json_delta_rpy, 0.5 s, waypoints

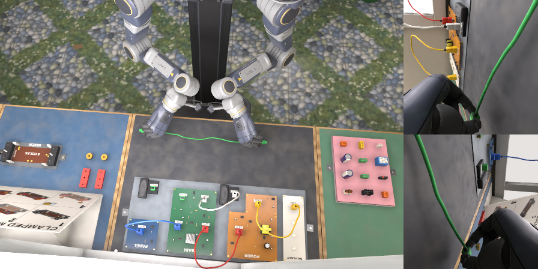R 354 -196 35, -1 -74 -67, 100 -1 -1, 0, tips 15 37 124, 16 60 125, 7 44 66, -9 40 58, -21 40 53. L 360 215 34, 1 74 -67, -100 1 0, 0, tips 15 -37 125, 15 -61 125, 6 -44 65, -10 -41 58, -22 -41 53. Base. Camera 789 63 1092, -38 -5 -92, -9 100 -1

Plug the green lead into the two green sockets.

{"right": {"position": {"x": 4.0, "y": 1.4, "z": 13.1}, "rotation": {"roll": 1.5, "pitch": -1.9, "yaw": -1.5}, "thumb": {"thumb_x": 1.2, "thumb_y": 13.7, "thumb_z": -4.7}, "index": {"index_x": 1.9, "index_y": -13.5, "index_z": -4.7}, "middle": {"middle_x": 0.1, "middle_y": 1.0, "middle_z": -3.5}, "ring": {"ring_x": -1.0, "ring_y": 1.0, "ring_z": -1.2}, "little": {"little_x": 0.0, "little_y": 0.8, "little_z": -1.3}}, "left": {"position": {"x": 2.9, "y": -3.5, "z": 14.9}, "rotation": {"roll": -2.5, "pitch": 0.6, "yaw": 0.0}, "thumb": {"thumb_x": 0.6, "thumb_y": -8.2, "thumb_z": -2.4}, "index": {"index_x": 0.9, "index_y": 7.6, "index_z": -2.4}, "middle": {"middle_x": -0.1, "middle_y": 0.1, "middle_z": -0.2}, "ring": {"ring_x": -0.2, "ring_y": -0.2, "ring_z": -0.1}, "little": {"little_x": 0.3, "little_y": 0.0, "little_z": -0.1}}}
